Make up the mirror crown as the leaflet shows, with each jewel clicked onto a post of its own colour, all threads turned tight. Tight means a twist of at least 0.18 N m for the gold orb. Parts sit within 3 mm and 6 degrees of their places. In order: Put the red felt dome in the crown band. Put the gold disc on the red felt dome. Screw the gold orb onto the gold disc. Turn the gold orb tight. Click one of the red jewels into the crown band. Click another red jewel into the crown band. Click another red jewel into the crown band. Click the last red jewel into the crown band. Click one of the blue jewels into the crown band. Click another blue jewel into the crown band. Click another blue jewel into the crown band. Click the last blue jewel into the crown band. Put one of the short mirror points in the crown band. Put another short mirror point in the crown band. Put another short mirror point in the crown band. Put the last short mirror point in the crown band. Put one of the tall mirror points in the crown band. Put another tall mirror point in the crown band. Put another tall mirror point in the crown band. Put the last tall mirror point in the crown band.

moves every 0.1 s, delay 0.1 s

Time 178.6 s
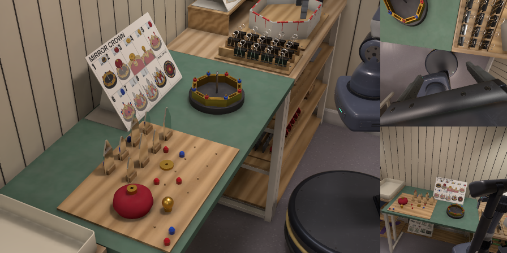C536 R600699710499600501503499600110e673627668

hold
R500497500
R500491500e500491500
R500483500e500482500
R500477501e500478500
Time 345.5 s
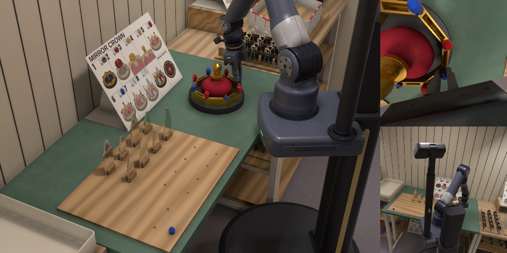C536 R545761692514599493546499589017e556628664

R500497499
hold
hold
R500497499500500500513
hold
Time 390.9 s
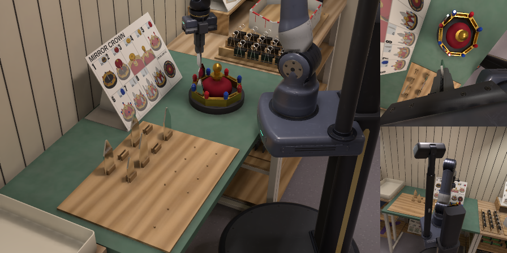C536 R508715664499600500594501533004e569611626

R536510540501487500500
R536514541501487499500
R535517540501487499500
R533524537500486500500
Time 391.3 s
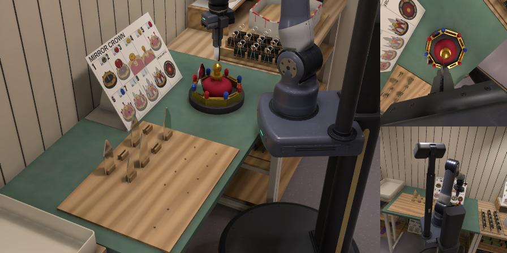C536 R526721684500600500585500553004e571612633

R530531534500487500500
R522537526501492499500
R515540518
R508534509
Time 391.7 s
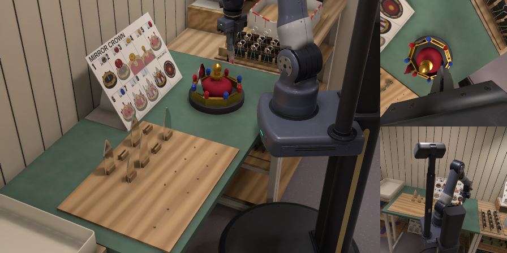C536 R538735697500600500575500566004e567616647

R503525503
R500517501
R500512500
hold
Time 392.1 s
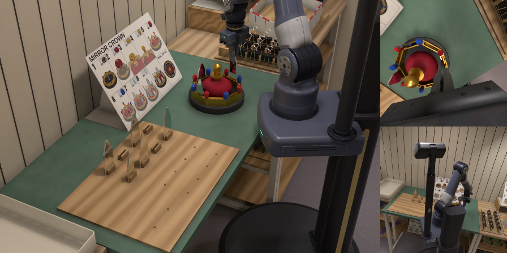C536 R540745698500600501575499566004e564619653

hold
R500500500
hold
hold
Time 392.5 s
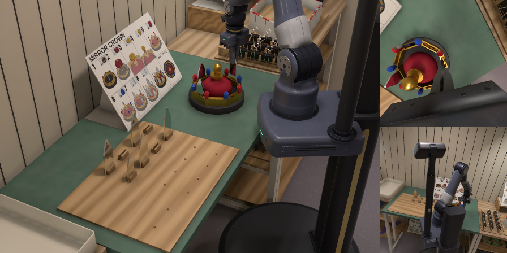C536 R540746698500600501575499566004e564619654

hold
hold
hold
hold
hold
R499500499
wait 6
R501504500
R502508500
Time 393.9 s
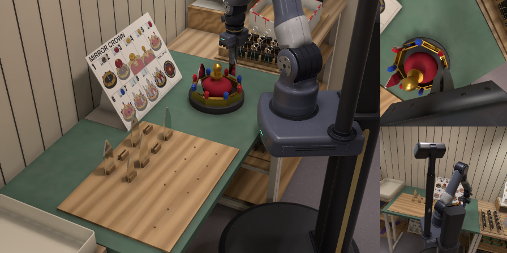C536 R540746698500600501575499566004e564620654

R502510500
R501510499
R500511499
R500512500
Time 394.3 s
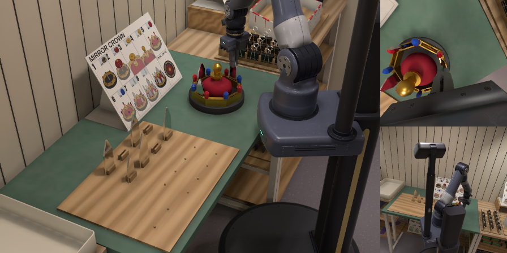C536 R540750698500600501576500566004e562621657

R500511500
R501509499
R500505499
hold
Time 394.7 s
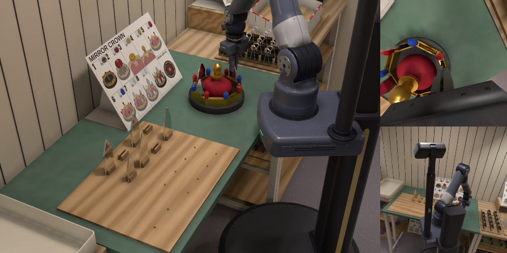C536 R540755699500600501575499566004e561624660

R500501499
hold
hold
R501501499499500500516
hold
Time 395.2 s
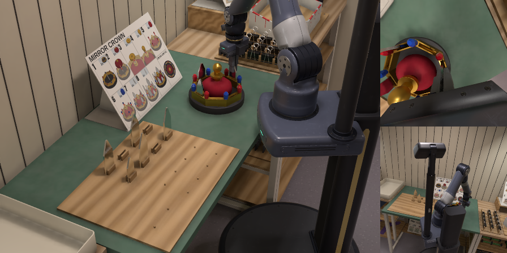C536 R540755698500600501575499566004e560624660

hold
hold
hold
hold
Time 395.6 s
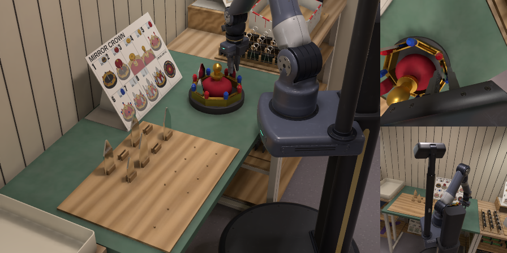C536 R540756698500600500576500566020e560624660

hold
hold
hold
hold
R500494500
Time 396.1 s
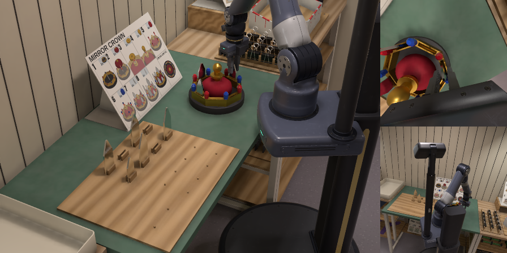C536 R540756698500600500576500566020e560624660

R500487499
R498477497
R496468494500499500500
R491464486500495500500
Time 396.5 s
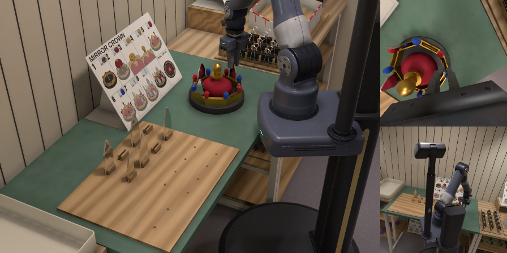C536 R539748698500600500575500566020e562621656

R485464476500491500504
R479473468500487500500
R476483464500484500500
R475490462500482500500
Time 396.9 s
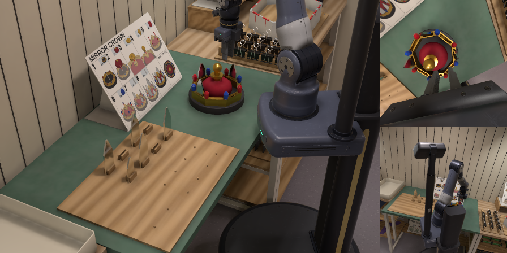C536 R532735686500600501564499577024e566614641

R474493460500481500500
R473497459499482500500
R472499458499482500500
R472501458499481501500
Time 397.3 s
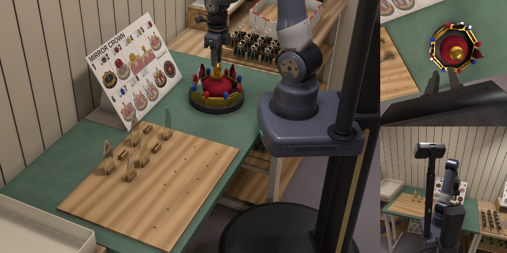C536 R518732666500600501537499593024e565612631

R472502458499482501500
R472504457499482500500
R471504457500481500500
R471504457500481500500
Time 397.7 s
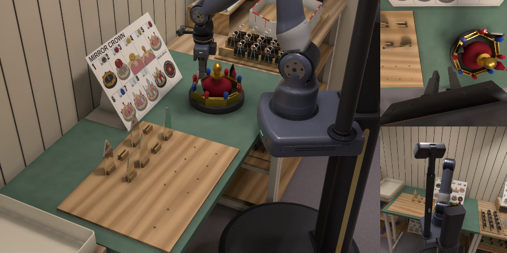C536 R508733650500600501514499599024e562613627

R471505457499482500500
R471505458499482500500
R471504457499481501500
R471504457499481501500
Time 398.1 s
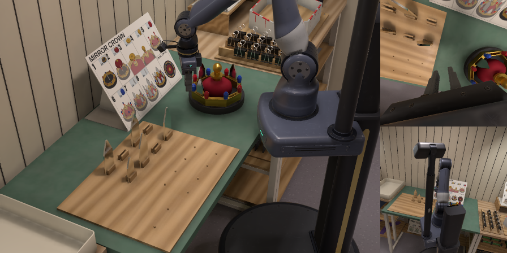C536 R495735631500600501486499599024e554615622

R471505458499482500500
R471505457499482500500
R471504457500482500500
R471504457500482501500
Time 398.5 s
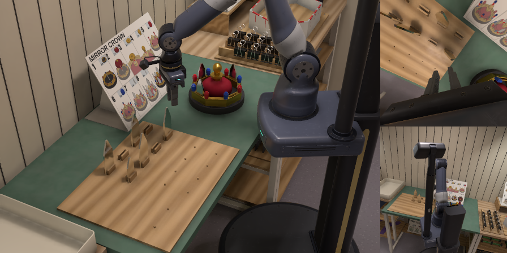C536 R482737612500600501459499591024e544619616

R472504457499481501500
R472504459499482500500
R473504461499482500500
R474503461499482500500
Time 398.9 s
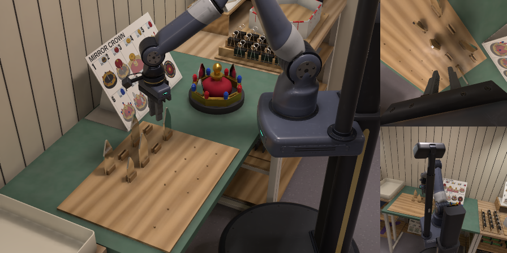C536 R469739593500600501435499576024e534625607

R476503463500482500500
R475504462500482501500
R476506464499483501500
R479512469499487500500
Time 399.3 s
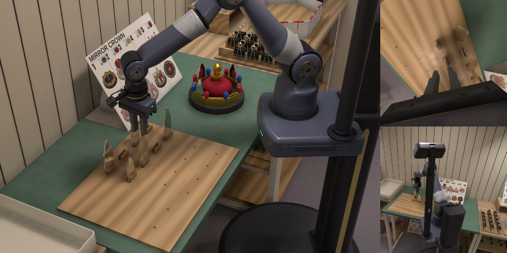C536 R457741576500600501417499555024e526633598

R482517473499491500500
R489518483500495500500
R496515494
R500513500499500501500
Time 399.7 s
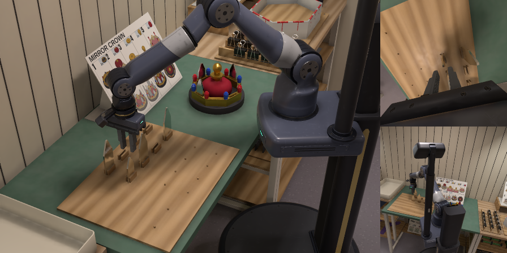C536 R451748566501600501411500545024e518643591

R501510501
R501506501
R501501501
hold
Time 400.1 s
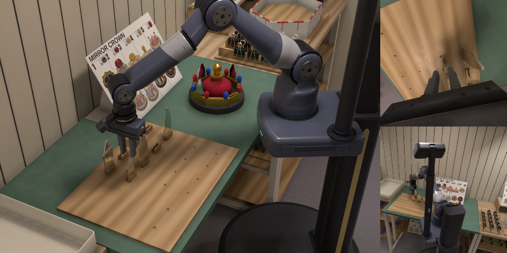C536 R451752566500600501411500545024e516645591

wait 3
R502498501
R502498502
hold
hold
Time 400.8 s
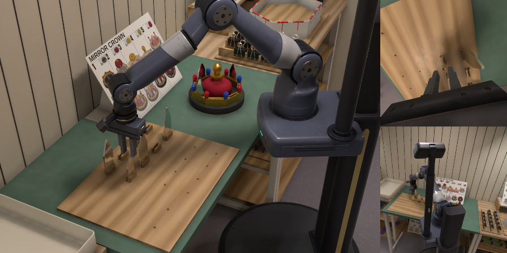C536 R451752566500600500411500545024e517645591

hold
R501502501
R501507501
R501513501
R501517500
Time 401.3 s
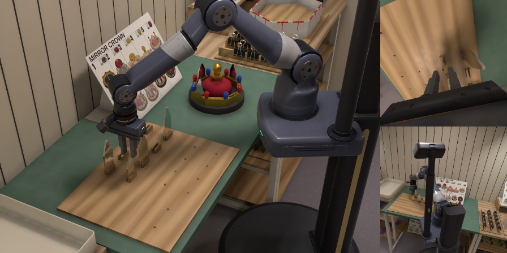C536 R451754566500600500411500545024e516647590

R501518500
R501516501
R501512501
R501507501
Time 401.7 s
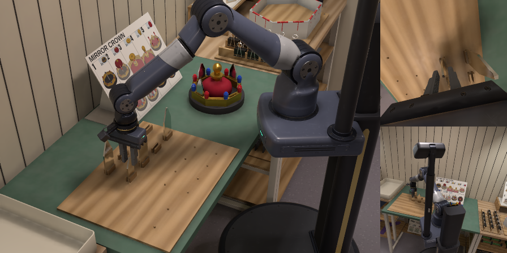C536 R451762566500600501411500545024e513650589

hold
R501500501
R501499501500500500476
hold
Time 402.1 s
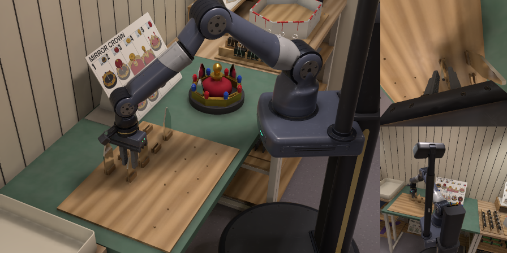C536 R451763566500600500411500545023e513651589

hold
hold
hold
hold
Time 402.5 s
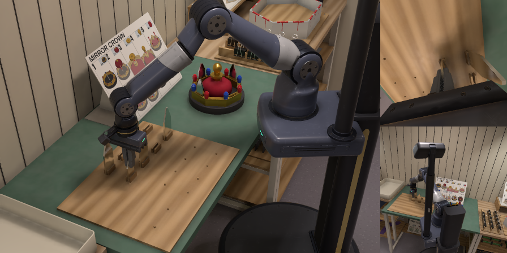C536 R451763566500600501411500545004e513651589

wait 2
R501494501
R501487501
R501477501
R501468501
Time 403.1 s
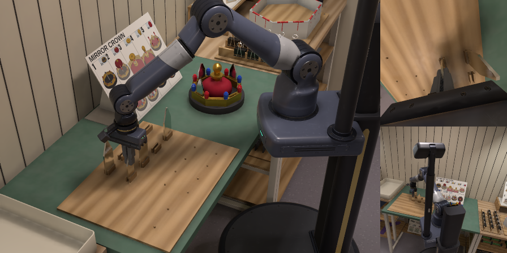C536 R451760566500600501411500545004e514650590

R503459503
R505452506
R511451514
R518455521500502500500
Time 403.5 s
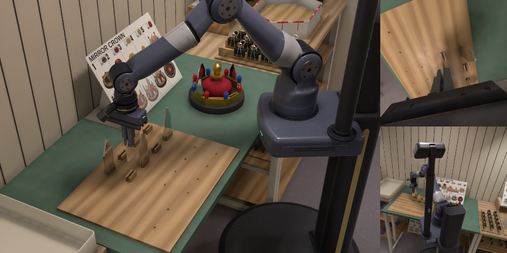C536 R453738569500600500411499545004e523637594

R525463529500503500500
R529470534500504500500
R532477538500505499500
R534482540500504499500
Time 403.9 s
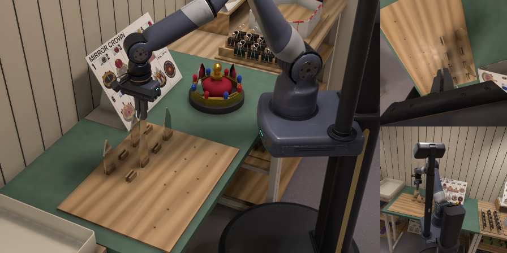C536 R463726581499600500413499550004e533627601

R535488541501504500500
R536494542501505500500
R535500542500505499500
R535504542500504499500
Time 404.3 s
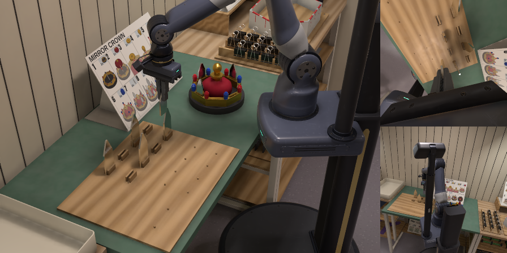C536 R479722599499600500417499556004e547617610

R536506541500504500500
R536508541501505500500
R535508541501505500500
R534508541500504500500
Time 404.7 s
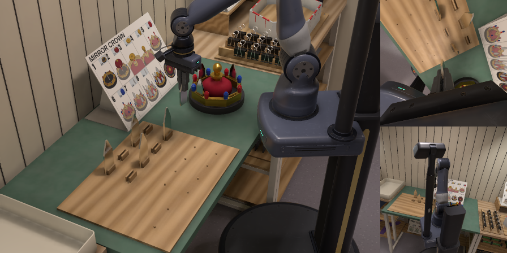C536 R496725619499600500421499562004e561612617

R535509542500504500500
R534509541501504499500
R534508541501504499500
R534508541501505500500
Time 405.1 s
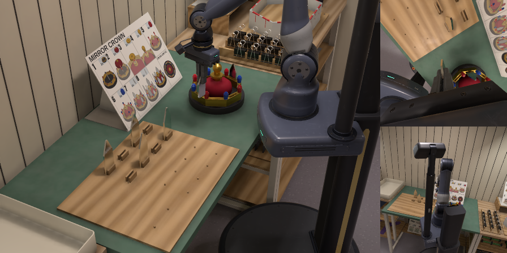C536 R510729635500600500425500566004e568611620

R534509540501505500500
R535509541501505500500
R534509541500505500500
R533511541500505499500
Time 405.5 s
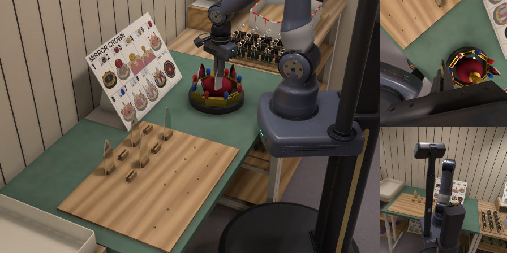C536 R527733654499600500431499572004e573610624

R530516537501504499500
R525519531
R516519520501501499500
R508519510
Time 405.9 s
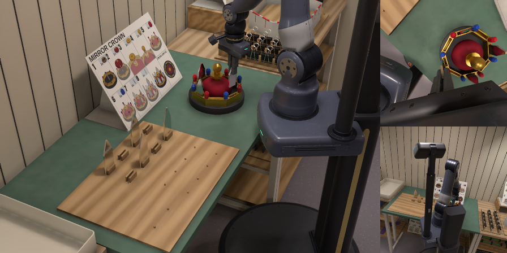C536 R537740667499600500434500575004e571611630

R502515503
R500511501
hold
hold
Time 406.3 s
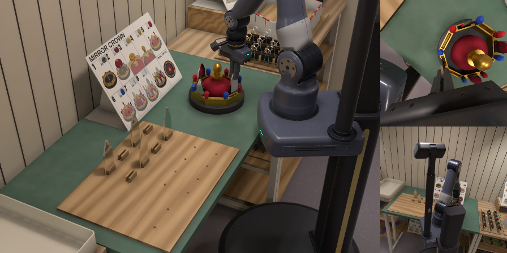C536 R539746668500600501434500575004e566613637

R500500500
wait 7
R499501500
hold
hold
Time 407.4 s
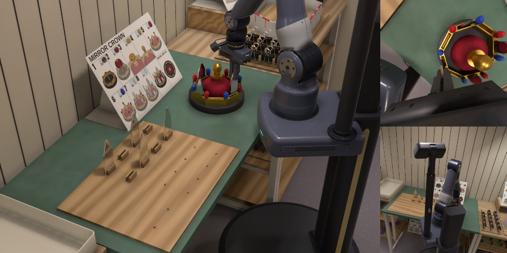C536 R538746668500600501434500575004e565614637

hold
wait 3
R499504499
R499508499
R499510500
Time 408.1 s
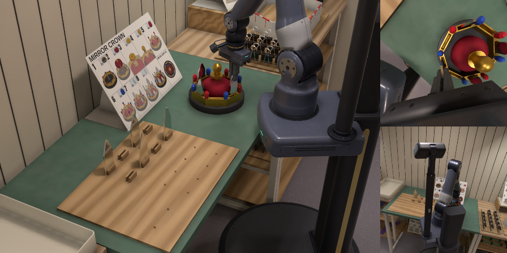C536 R538748668500600501434500575004e564614639

R499510500500500501500
R500511500
R501511500
R500511500
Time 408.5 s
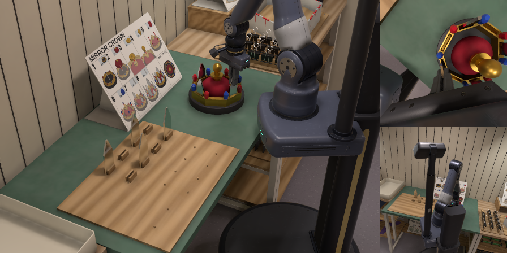C536 R538752668500600501434499575004e561616642

R500509500
R500505500
hold
hold
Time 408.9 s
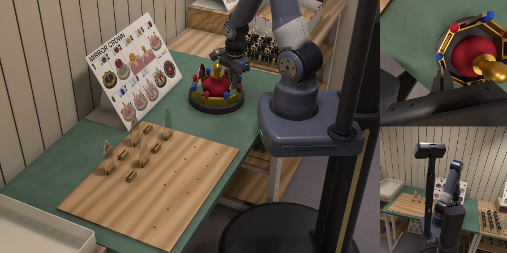C536 R538755668499600501434499575004e558618645

R500501499500500500516
hold
hold
hold
hold
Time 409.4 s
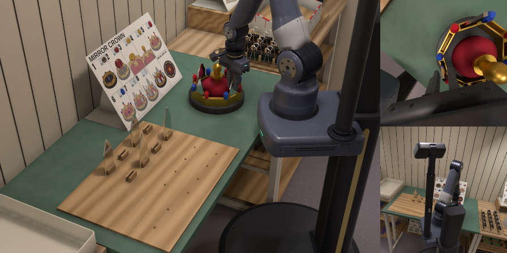C536 R538756668500600501434499575020e558618645

hold
R500494500
R500488500
R497479497
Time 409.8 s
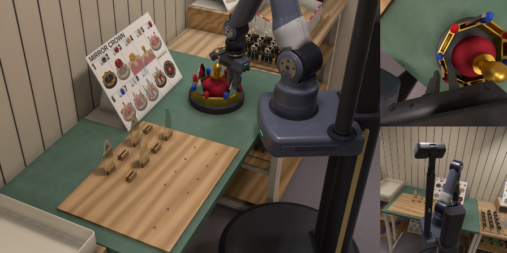C536 R538754668499600501434499575020e559617645

R491472493
R481471484500498500500
R471476477500495500504
R465483472500493500500
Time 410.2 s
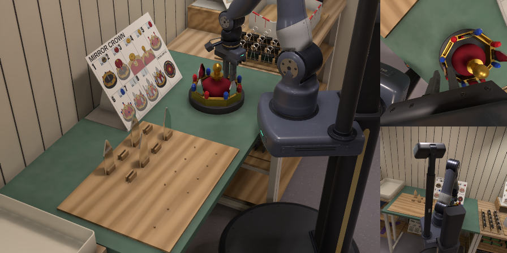C536 R529741661499600501431499573020e566612631

R462489469499492500500
R460492467499491500500
R460493468500492500500
R460493467500492500500
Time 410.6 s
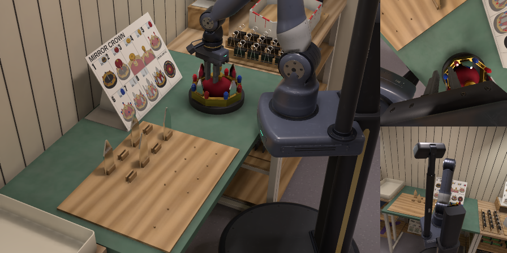C536 R514738649500600501424499565024e563612627

R460493468499491500500
R460494468499491500500
R460494467499492500500
R460494467499492501500
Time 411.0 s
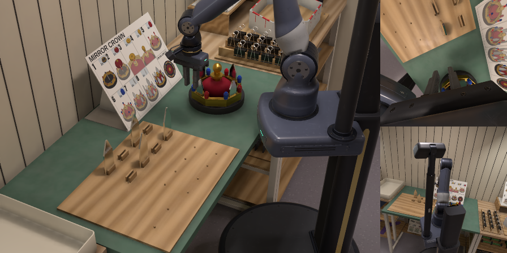C536 R494734633500600501415500553024e553615622

R462497469499492501500
R466504473500494500500
R473510479500496500500
R484514488
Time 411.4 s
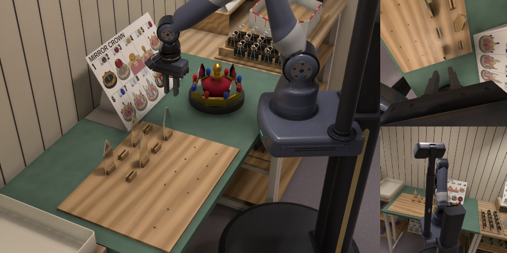C536 R480735621500600501411500545024e542620618

R494514495
R499512499
R501510500
R501506501
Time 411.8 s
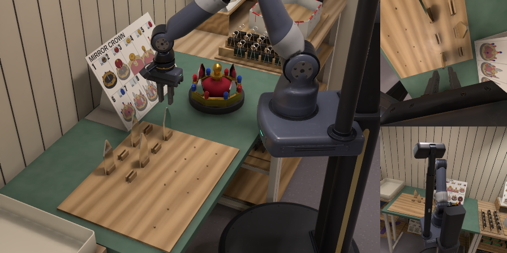C536 R478740620500600501411500545024e538622618

hold
hold
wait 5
R501503500
R501508500
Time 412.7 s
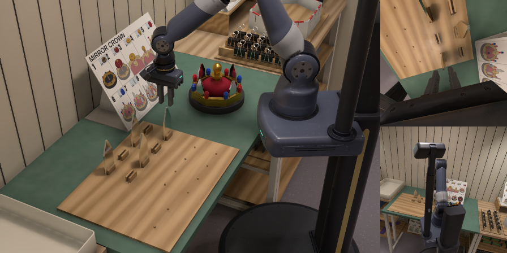C536 R478742620500600501411500545024e537622618

R501515500
R501520500500499500500
R501521500
R501519501
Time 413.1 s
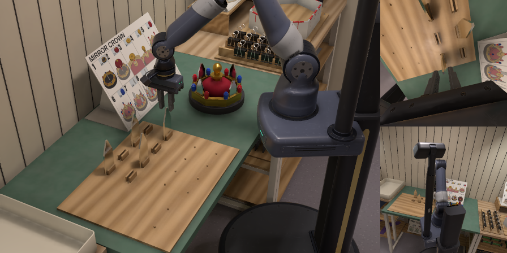C536 R478749620500600501410500544024e532626618

R501514501
R501509501
R501504500
hold
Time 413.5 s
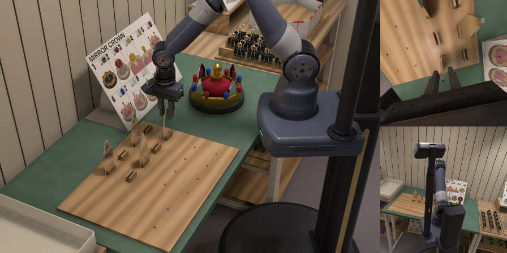C536 R478755620500600501410500544024e529628618

hold
R500499501500500500476
hold
hold
R501500500
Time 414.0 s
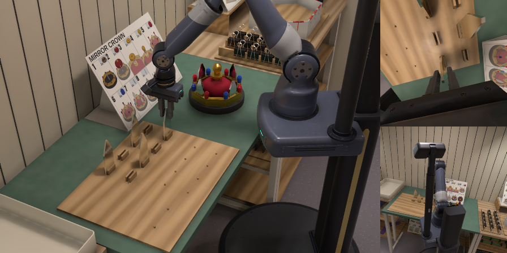C536 R478755620500600501410500544015e529628618

hold
hold
hold
hold
R501494500
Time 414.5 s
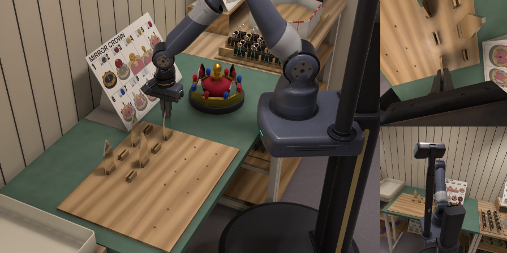C536 R478755620500600501410500544004e529628618

R501487501
R502477503
R503471507
R508470520500498500500
